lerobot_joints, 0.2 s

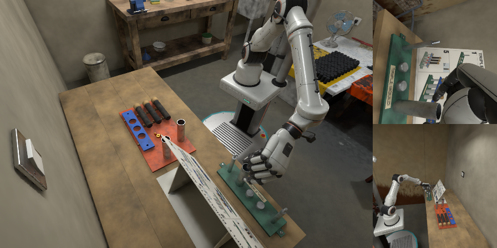R joints -50 30 92 -80 53 31, 630 399 124, 36 -53 -77, 82 57 0, 31, tips 21 30 177, 21 103 178, 9 61 103, -14 58 88, -31 56 80. Torso joints 466. Base. Camera 1067 513 782, -47 -48 -74, -74 68 3
{"j1.pos": -49.7, "j2.pos": 30.0, "j3.pos": 91.5, "j4.pos": -79.8, "j5.pos": 52.6, "j6.pos": 31.1, "grip.pos": 23, "thumb_x.pos": 20.9, "thumb_y.pos": 29.8, "thumb_z.pos": 176.7, "index_x.pos": 21.4, "index_y.pos": 103.3, "index_z.pos": 178.4, "middle_x.pos": 8.8, "middle_y.pos": 61.5, "middle_z.pos": 102.6, "ring_x.pos": -14.0, "ring_y.pos": 57.6, "ring_z.pos": 88.2, "little_x.pos": -31.0, "little_y.pos": 56.1, "little_z.pos": 80.2, "t1.pos": 465.7, "forward.pos": 0.0, "left.pos": 0.0, "turn_left.pos": 0.0}

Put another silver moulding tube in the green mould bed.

{"j1.pos": -50.8, "j2.pos": 29.2, "j3.pos": 90.1, "j4.pos": -78.4, "j5.pos": 54.8, "j6.pos": 28.4, "grip.pos": 23, "thumb_x.pos": 21.0, "thumb_y.pos": 29.7, "thumb_z.pos": 176.7, "index_x.pos": 21.3, "index_y.pos": 102.7, "index_z.pos": 178.4, "middle_x.pos": 8.4, "middle_y.pos": 61.9, "middle_z.pos": 104.2, "ring_x.pos": -14.0, "ring_y.pos": 57.6, "ring_z.pos": 90.8, "little_x.pos": -30.0, "little_y.pos": 56.2, "little_z.pos": 81.7, "t1.pos": 465.8, "forward.pos": 0.0, "left.pos": 0.0, "turn_left.pos": 0.0}
